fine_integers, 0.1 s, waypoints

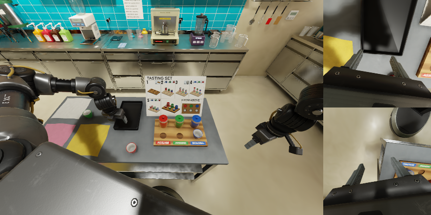R 485 -310 193, 0 0 -100, -63 77 0, 76. L 421 426 100, 14 2 -99, 21 -98 1, 78. Base. Head 20 49. Camera 124 27 704, 62 23 -75, 34 -94 0
48459,-30997,19251,-10580,29556,45,7643,42077,42614,10019,-31116,-3247,-2183,7817,0,0,0,3494,8513

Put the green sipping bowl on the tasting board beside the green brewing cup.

48498,-31001,19310,-10696,29554,17,7643,42399,51835,9982,-30639,-5461,-2249,7817,0,2,1,3412,8518
